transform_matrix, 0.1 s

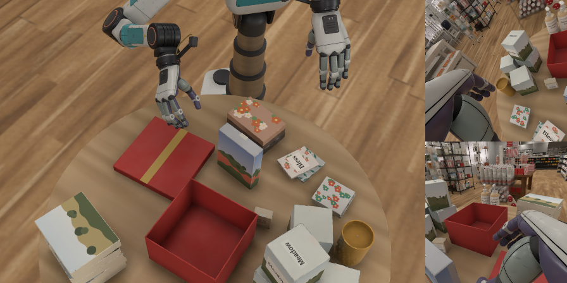R 477 -316 195, 49 46 -74, 77 -63 12, 62, tips 15 9 122, 21 86 123, 4 86 123, -12 87 120, -28 87 105. L 557 -22 381, 0 0 -100, -100 0 0, 93, tips 15 10 122, 21 -103 119, 4 -105 123, -13 -106 119, -28 -102 98. Camera 1308 -457 1204, -58 14 -80, 22 97 1
right matrix: 0.409 0.769 0.491 0.477 0.626 -0.628 0.463 -0.316 0.664 0.118 -0.738 0.195; gripper: 0.062; thumb: 0.015 0.009 0.122; index: 0.021 0.086 0.123; middle: 0.004 0.086 0.123; ring: -0.012 0.087 0.120; little: -0.028 0.087 0.105
left matrix: 0.001 -1.000 -0.003 0.557 -1.000 -0.001 0.000 -0.022 0.000 0.003 -1.000 0.381; gripper: 0.093; thumb: 0.015 0.010 0.122; index: 0.021 -0.103 0.119; middle: 0.004 -0.105 0.123; ring: -0.013 -0.106 0.119; little: -0.028 -0.102 0.098

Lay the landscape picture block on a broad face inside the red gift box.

right matrix: 0.428 0.679 0.596 0.476 0.485 -0.729 0.482 -0.295 0.762 0.082 -0.642 0.165; gripper: 0.063; ring: -0.012 0.086 0.120
left matrix: 0.001 -1.000 -0.001 0.557 -1.000 -0.001 0.000 -0.022 0.000 0.001 -1.000 0.381
